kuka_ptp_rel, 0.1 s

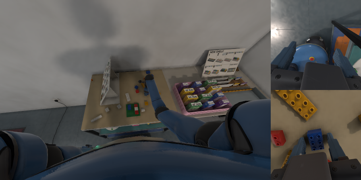R joints -4 24 68 0 -92 120, 581 -182 868, 0 0 -100, -90 43 0, 54. L joints 80 0 47 0 -47 0, 121 452 601, 0 0 -100, 98 -18 0, 94. Torso joints 768. Base. Camera 100 -8 1681, 54 -6 -84, -11 -99 0

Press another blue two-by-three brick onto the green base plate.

R: GRIP(19.5)
